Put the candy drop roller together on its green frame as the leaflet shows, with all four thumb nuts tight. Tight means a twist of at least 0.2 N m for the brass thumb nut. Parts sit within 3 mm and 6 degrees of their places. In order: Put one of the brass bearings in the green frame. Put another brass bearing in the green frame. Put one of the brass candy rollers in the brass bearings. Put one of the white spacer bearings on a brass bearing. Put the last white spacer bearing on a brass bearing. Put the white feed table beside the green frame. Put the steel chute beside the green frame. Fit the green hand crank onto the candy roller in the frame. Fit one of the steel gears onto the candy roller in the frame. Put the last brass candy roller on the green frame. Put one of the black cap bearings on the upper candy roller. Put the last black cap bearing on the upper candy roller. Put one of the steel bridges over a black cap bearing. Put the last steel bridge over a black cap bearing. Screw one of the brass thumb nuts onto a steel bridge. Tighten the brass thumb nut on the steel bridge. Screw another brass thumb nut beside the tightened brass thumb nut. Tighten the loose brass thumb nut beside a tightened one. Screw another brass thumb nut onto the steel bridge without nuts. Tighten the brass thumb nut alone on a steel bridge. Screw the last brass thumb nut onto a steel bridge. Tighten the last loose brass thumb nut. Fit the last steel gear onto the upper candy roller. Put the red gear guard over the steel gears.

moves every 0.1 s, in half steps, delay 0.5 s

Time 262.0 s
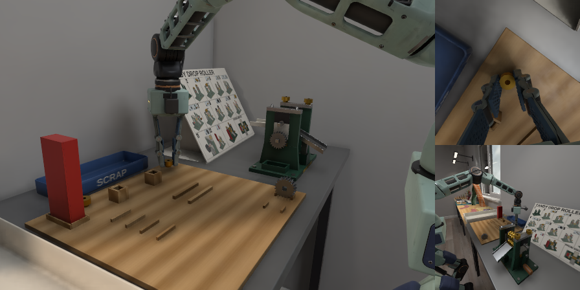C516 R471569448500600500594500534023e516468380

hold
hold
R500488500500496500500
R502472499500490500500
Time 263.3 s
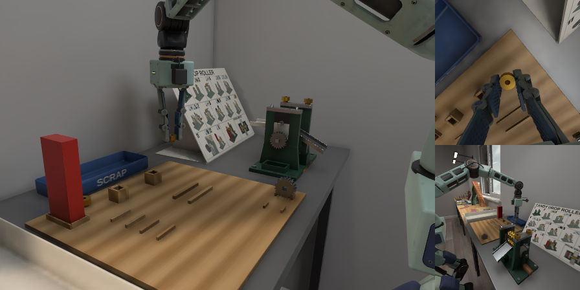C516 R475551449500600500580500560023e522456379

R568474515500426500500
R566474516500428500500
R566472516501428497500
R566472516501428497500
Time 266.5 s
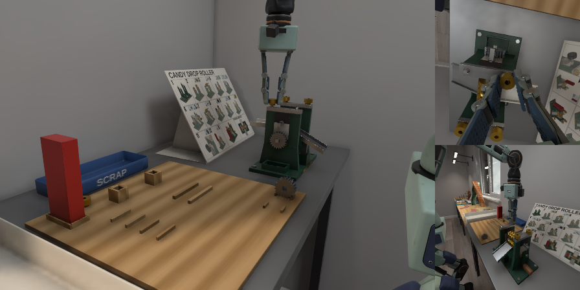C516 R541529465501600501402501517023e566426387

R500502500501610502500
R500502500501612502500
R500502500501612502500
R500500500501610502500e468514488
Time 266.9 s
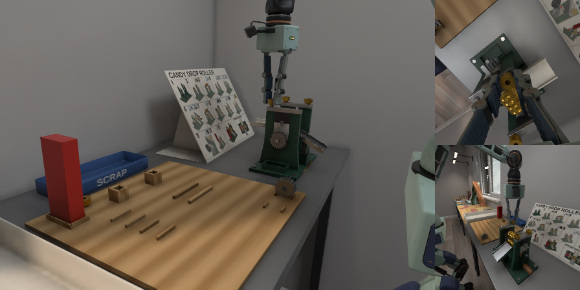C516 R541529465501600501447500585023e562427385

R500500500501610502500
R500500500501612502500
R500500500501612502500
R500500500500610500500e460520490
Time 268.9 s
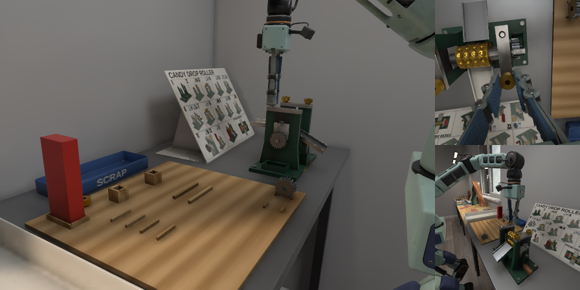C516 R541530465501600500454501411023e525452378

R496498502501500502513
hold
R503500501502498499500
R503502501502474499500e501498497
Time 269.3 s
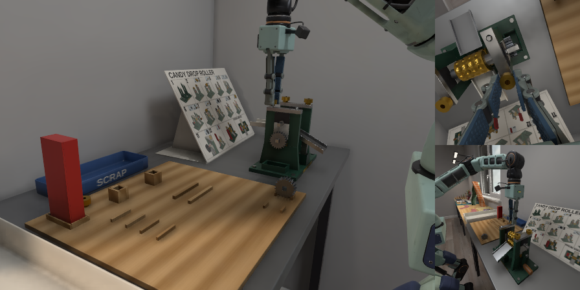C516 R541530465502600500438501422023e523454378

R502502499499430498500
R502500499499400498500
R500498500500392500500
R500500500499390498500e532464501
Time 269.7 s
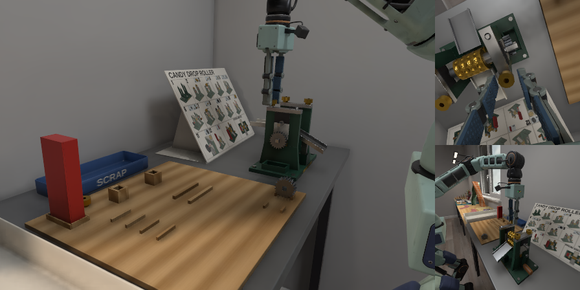C516 R540529465501600501438501422036e523454378

R500500500499388498500
R500500500499388498500
R502498499500390500500e536468503
R500500500500392500500
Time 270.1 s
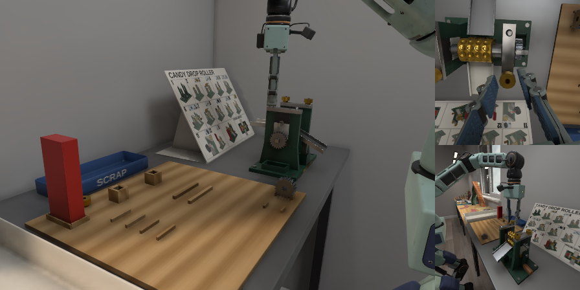C516 R541530465501600501488501401036e526450378

R500500500499390498500
R500500500499390498500
R500500500499390498500e535476506
R500500500500390500500
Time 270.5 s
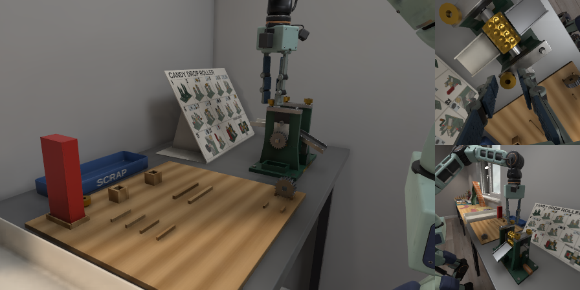C516 R541530465501600501566500425036e535442378

R500500500500390500500
R502500499499390498500e532484508
R499500498499388498500
R498500501500390500500
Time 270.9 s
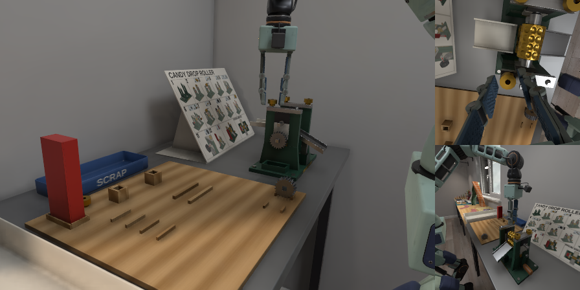C516 R541530465501600501600499499036e543435380

R501498502500390500500
R502500499499388498500e523492505
R499500498499390498500
R499500498500390500500
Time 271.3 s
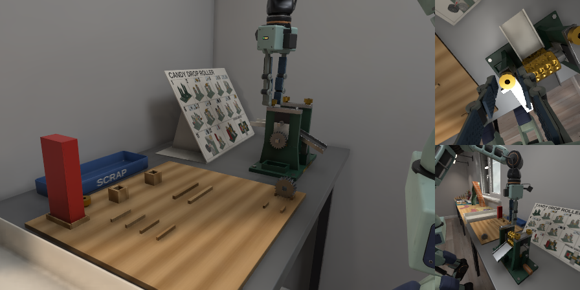C516 R541530465501600501567499574036e551431382

R501500502500390500500
R500500500499390498500
R500500500499390498500
R502500499500414500500e511496503
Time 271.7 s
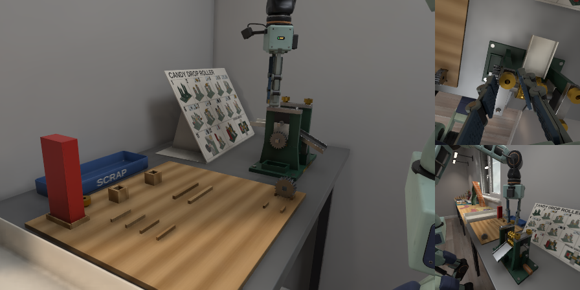C516 R541530465501600501490499600036e557429384

R500500500500460500500
R497500499500490500500
hold
R502500499500502500476
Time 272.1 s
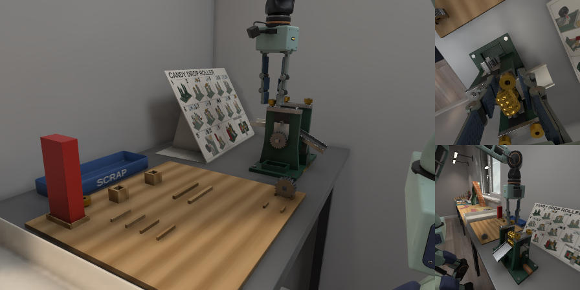C516 R540530465501600501420501559036e563427386

hold
R500500500500500500500
hold
hold
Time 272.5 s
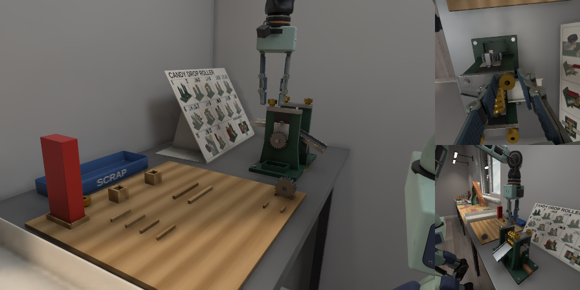C516 R541530465501600501406501534036e564427387

hold
R501500502500524500500
R501500502501570502500
R501500502501600502500
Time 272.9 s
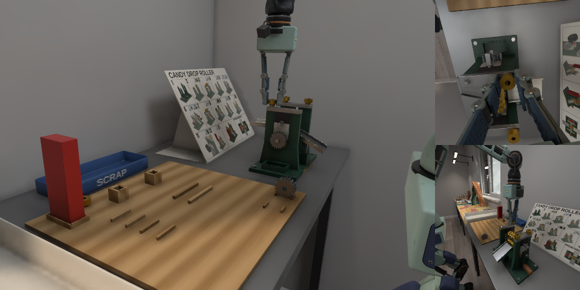C516 R541530465501600501406501534025e564427386

R501500502501610502500
R500500500500610500500
R500500500502612499500e473508488
R502500499503612501500
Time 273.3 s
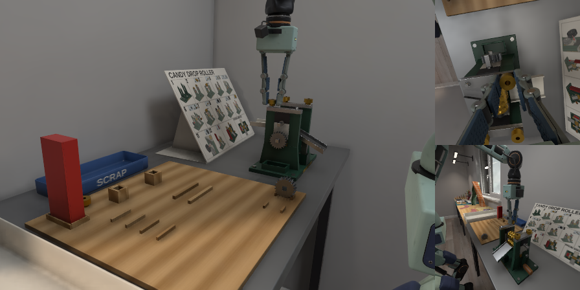C516 R541530465501600501412501547025e563427386

R502500499501610502500e471510489
R502500499501610502500
R500498500500612500500
R500498500500612500500
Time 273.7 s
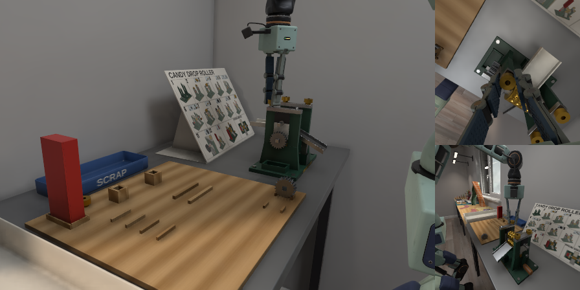C516 R541530465501600501475500597025e560428385

R500498500500610500500e464518488
R500498500501612502500
R499498498501612502500
R499498498501610502500e459524488
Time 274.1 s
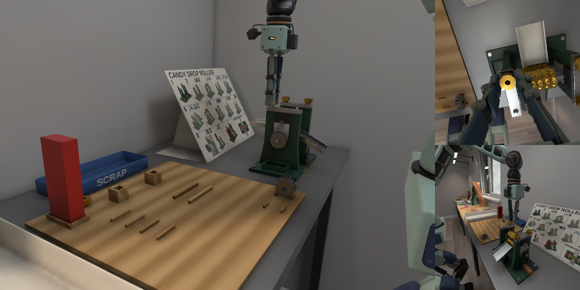C516 R541530465501600501555499583025e554430383

R499498498501610502500
R499498498501610502500
R497498499501610502500
R497498499501612502500e458534494
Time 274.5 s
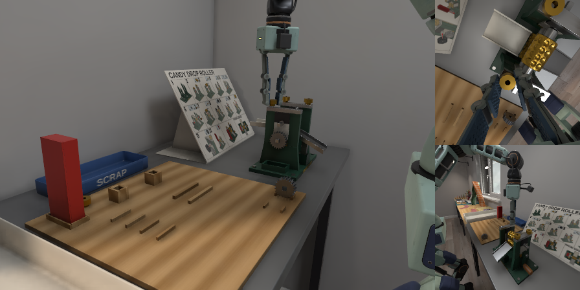C516 R541530465501600501599499514025e547433381

R497498499501610502500
R496498500501610502500
R496498500501610502500e464538497
R496498500503610501500
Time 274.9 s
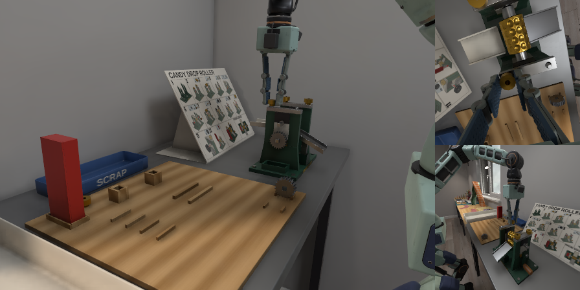C516 R541530465501600501577500436025e538439379

R496496502503612501500e467542498
R498496501502586504500
R502496499501540502500
hold
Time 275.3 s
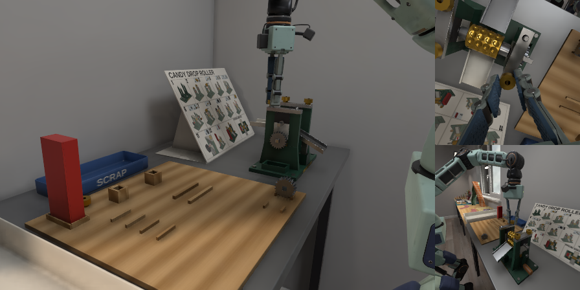C516 R541530465501600500504500400025e530446378

hold
R502496499502500499514
R502496499502500499513
hold
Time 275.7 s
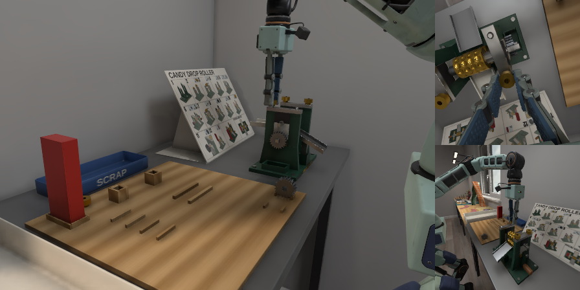C516 R541530465501600501439501421023e523454378

R500502500
R500502500500492500500
R499502498499454498500
R500500500499412498500e521472500
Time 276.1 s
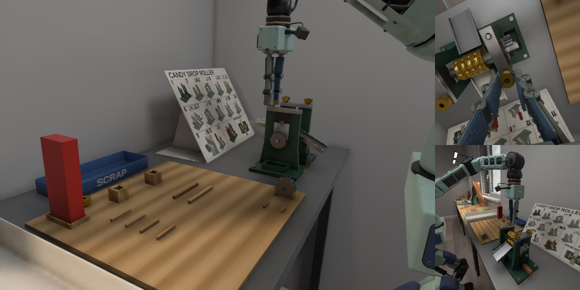C516 R541530465501600501438502422028e523455378

R500500500499392498500
R500500500499388498500
R500500500499388498500e535462501
R500498500500390500500
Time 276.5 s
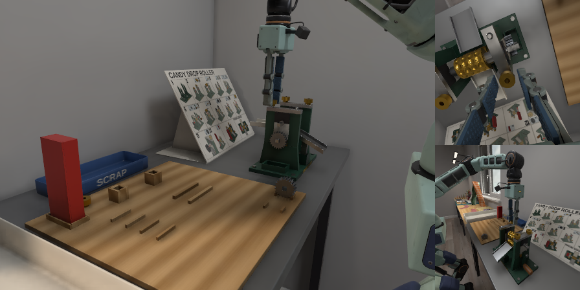C516 R541530465501600501443502418036e523454378

R500500500499390498500
R502500499499390498500e537470505
R500500500499390498500
R500498500499390498500
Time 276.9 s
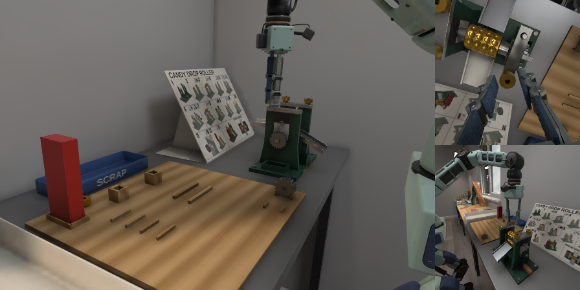C516 R541530465501600501520501402036e529447378

R500498500500390500500e538474507
R500500500500390500500
R500500500499390498500
R500500500499390498500
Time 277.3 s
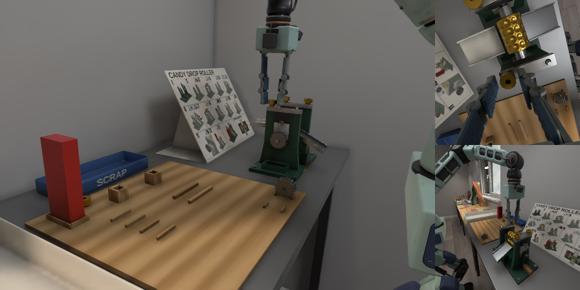C516 R541530465501600501586499449036e537439379

R500500500499390498500e530486509
R502500499499390498500
R500500500500390500500
R500500500500390500500
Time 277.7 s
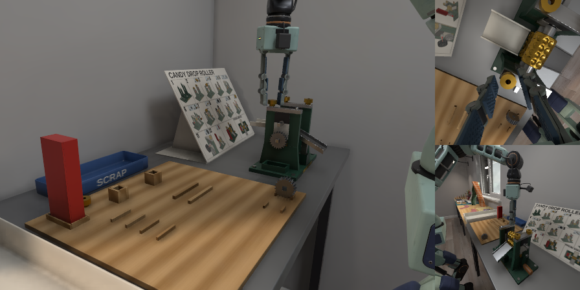C516 R541530465501600501595499530036e546434380

R500500500499390498500e523492508
R500500500499390498500
R500500500499390498500
R502500499500390500500
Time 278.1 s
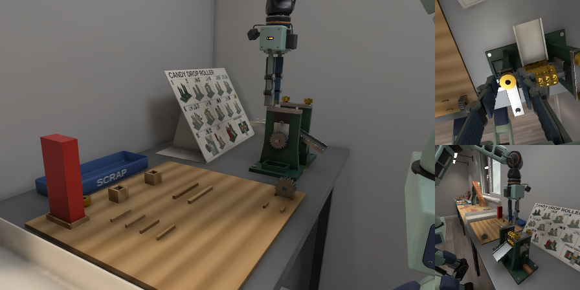C516 R541530465501600501541498591036e553430383

R500500500500390500500e519494506
R500500500499398498500
R500500500499436498500
R500500500500478500500
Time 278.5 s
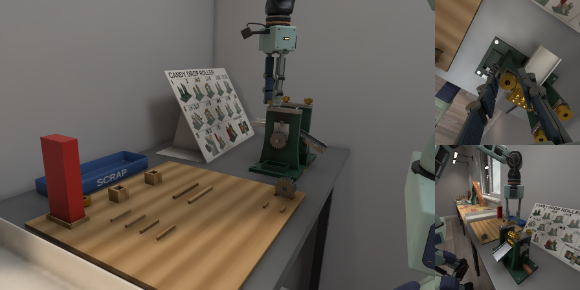C516 R541530465501600501460500592036e559428385

hold
R499500498500500500476
R500500500
hold
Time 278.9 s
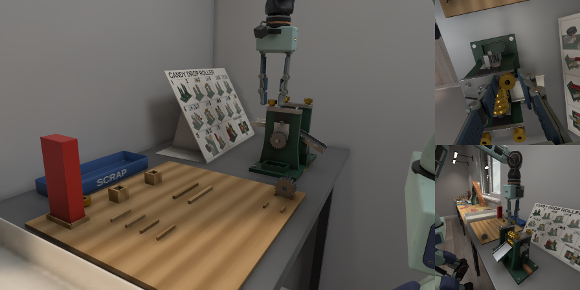C516 R541530465502600501408501538036e563427386

hold
hold
hold
R500502500500508500500
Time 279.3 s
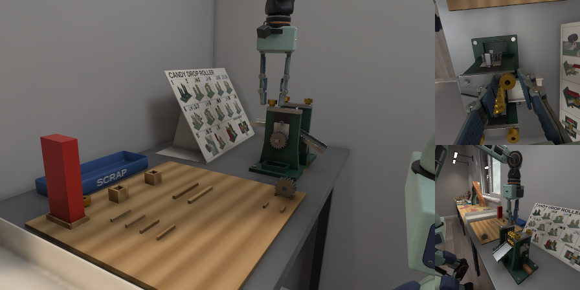C516 R541530465501600501406501534034e564427387

R500502500501548502500
R500502500501588502500
R500500500501608502500
R500500500500610500500e472508490
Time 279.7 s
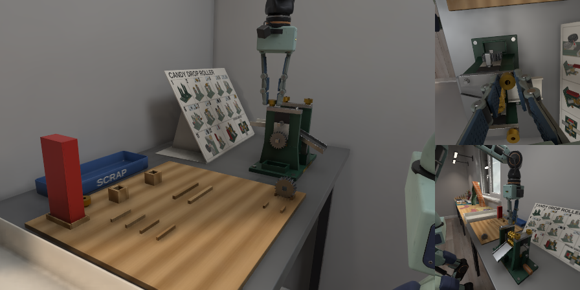C516 R541530465501600501406501534025e564427387

R500500500501610502500
R500500500501610502500
R500500500501612502500
R500500500500610500500e469512490
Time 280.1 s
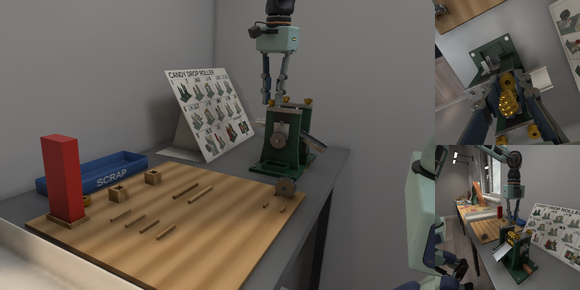C516 R541530465501600501430500571025e563427386

R500500500500610500500
R500500500501610502500
R500500500501610502500e466514489
R500500500500610500500
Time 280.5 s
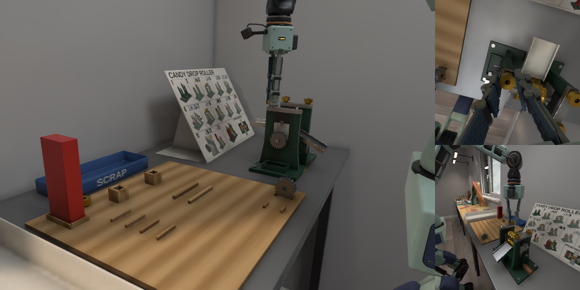C516 R541530465501600501506499600025e558428384

R500498500500610500500
R500498500501610502500e462522489
R499498498501610502500
R497498499501612502500
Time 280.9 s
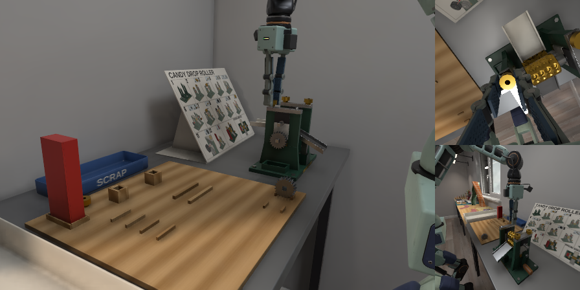C516 R541530465501600501579499562025e551431382

R497498499501610502500e461530492
R498498501501610502500
R498498501501610502500
R498498501503612501500e459536493
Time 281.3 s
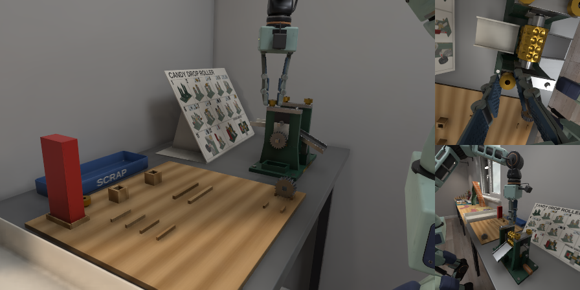C516 R541530465501600501599499483025e543435380

R497498499503610501500
R496498502503610501500
R496498502502612504500e467540498
R496498502504602503500
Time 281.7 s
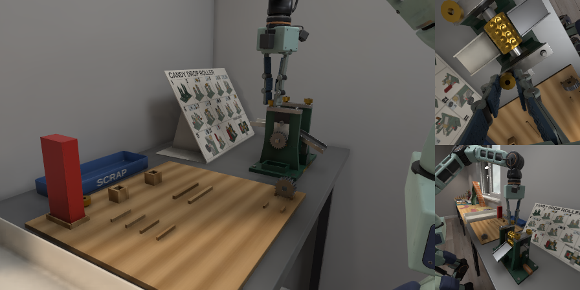C516 R541530465501600500554500416025e535442379

R496496502503564501500
R496496502502522499500
hold
hold
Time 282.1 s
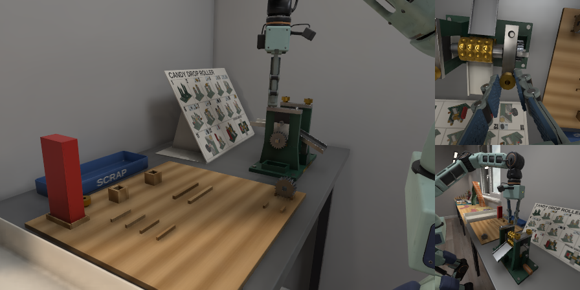C516 R541530465501600500473501404025e527449378

R498496501501498502515
R498496501501498502511
hold
R502502499
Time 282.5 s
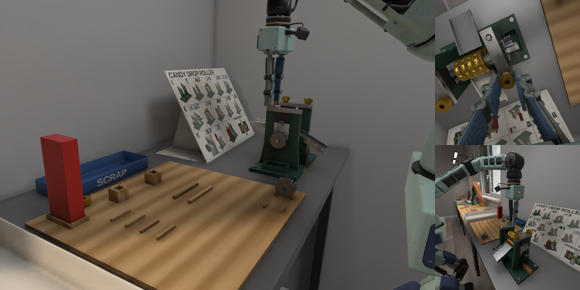C516 R541530465502600501438502422025e523455378

R502502499499492498500
R502502499499454498500
R501500502499412498500e522472499
R501500502500392500500
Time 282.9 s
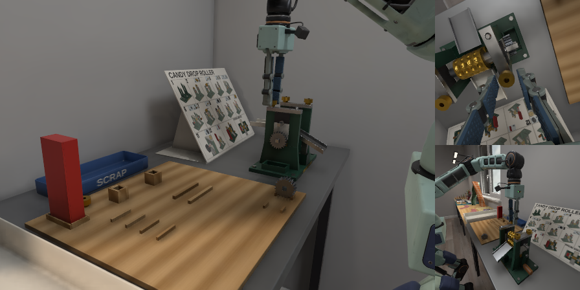C516 R540530465501600501438501421036e523454378

R500500500500390500500
R501498497499390498500e532464501
R499498498499390498500
R498500501499390498500
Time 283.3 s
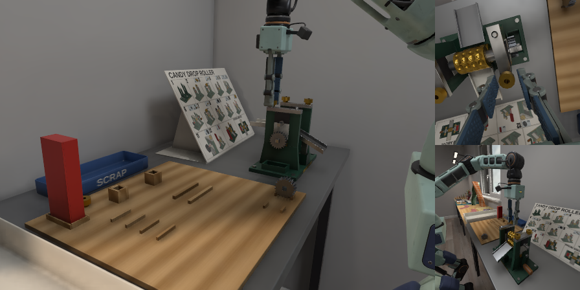C516 R541530465501600501459501409036e524453378

R501500502499388498500e539468504
R502500499500388500500
R500500500500390500500
R500500500499392498500e533476507
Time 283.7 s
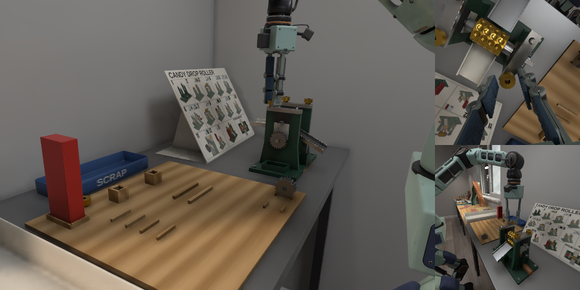C516 R541530465501600501539500408036e531445378

R500500500499390498500
R500500500499390498500
R502498499500390500500e533482507
R500500500500390500500
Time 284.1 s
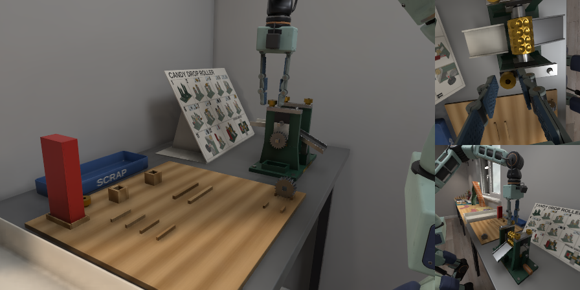C516 R541530465501600501595500468036e540438379

R500500500499388498500
R500500500499390498500
R500500500500390500500
R502500499500390500500e523492505
